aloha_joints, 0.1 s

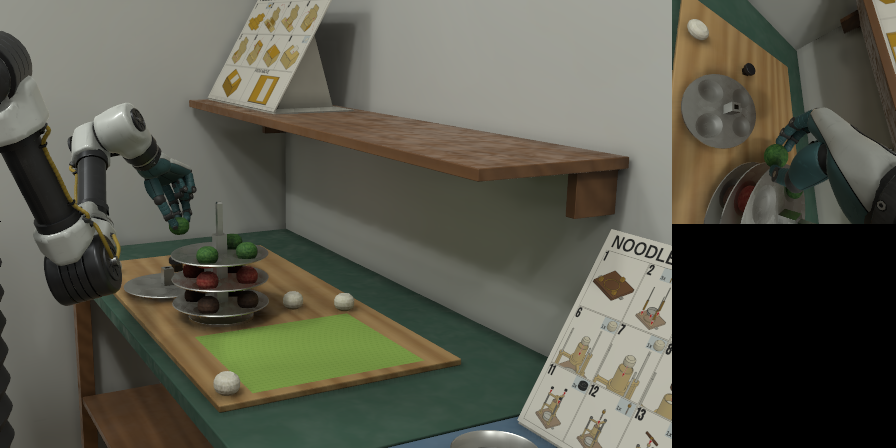R joints 11 17 120 -10 -97 3, 430 -379 179, -8 -36 -93, 97 -23 0, 27, tips 15 24 124, 24 67 125, 6 66 125, -10 42 58, -22 41 53. Torso joints 388. Base. Camera -1231 -612 540, 98 -4 -22, -4 -100 1
[0.196, 0.289, 2.098, -0.182, -1.702, 0.061, 0.29, 0.015, 0.024, 0.124, 0.024, 0.067, 0.125, 0.006, 0.066, 0.125, -0.010, 0.042, 0.058, -0.022, 0.041, 0.053, 0.388, 0.000, 0.000, 0.000]

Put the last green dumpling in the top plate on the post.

[0.116, 0.437, 2.213, -0.136, -1.826, 0.241, 0.13, 0.016, 0.030, 0.123, 0.023, 0.064, 0.124, 0.006, 0.064, 0.124, -0.010, 0.042, 0.058, -0.022, 0.041, 0.053, 0.388, 0.000, 0.000, 0.000]
